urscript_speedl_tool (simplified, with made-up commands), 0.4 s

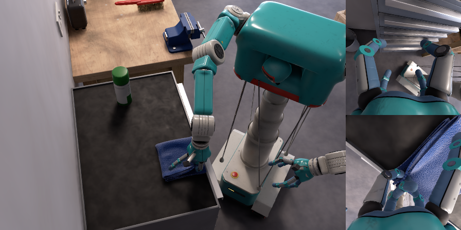R 91 1118 639, -4 99 -14, -22 13 97, 3, tips 0 -6 121, 97 0 107, 0 11 121, 18 0 80. L 389 1139 618, -73 67 15, -55 -70 44, 91, tips 0 52 123, 52 0 123, 0 -52 123, -52 0 123. Camera 2109, 0 79 62, 100 0 0

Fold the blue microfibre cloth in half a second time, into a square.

right: speedl(in_tool([0.000, 0.000, 0.000, 0.00, 0.00, 0.00]), a=5)
right: rq_move(238)
right: set_thumb([0.000, -0.040, 0.007])
right: set_index([0.000, 0.000, 0.000])
right: set_middle([0.000, 0.006, 0.011])
right: set_ring([0.000, 0.000, 0.000])
left: speedl(in_tool([0.000, 0.000, 0.000, 0.00, 0.00, 0.00]), a=5)
left: rq_move(71)
left: set_thumb([0.000, 0.000, 0.000])
left: set_index([0.000, 0.000, 0.000])
left: set_middle([0.000, 0.000, 0.000])
left: set_ring([0.000, 0.000, 0.000])
